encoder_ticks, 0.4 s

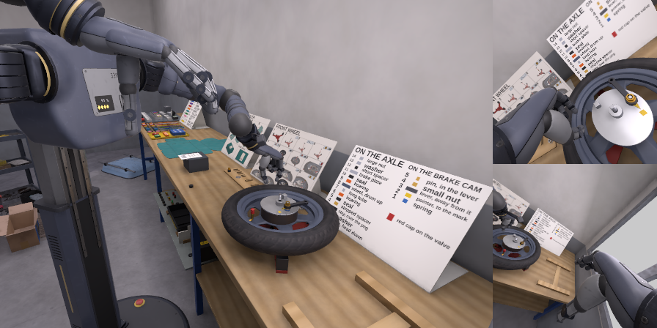R joints 86 79 -63 126 91 -59 15, 470 -240 459, 21 15 -97, 79 56 26, 96, tips 15 -11 124, 21 103 125, 4 105 126, -13 105 122, -28 103 103. L joints 63 48 -83 113 31 -98 108, 516 250 173, 3 3 -100, -73 -69 -4, 14, tips 15 -26 124, 15 -68 126, 6 -43 74, -10 -40 66, -21 -39 60. Torso joints 807. Base. Camera 694 -568 523, -29 89 -34, 95 32 2
3031,2951,1336,3482,3086,1376,2222,96,15,-11,124,21,103,125,4,105,126,-13,105,122,-28,103,103,2761,2592,1099,3339,2399,937,3280,14,15,-26,124,15,-68,126,6,-43,74,-10,-40,66,-21,-39,60,807,0,0,2048

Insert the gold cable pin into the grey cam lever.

3032,2950,1337,3481,3086,1374,2223,96,15,-11,123,21,105,125,4,105,126,-13,106,122,-27,103,103,2720,2916,1061,3509,2354,1234,3102,14,15,-26,124,15,-68,126,6,-43,74,-10,-40,66,-21,-39,60,807,0,0,2048
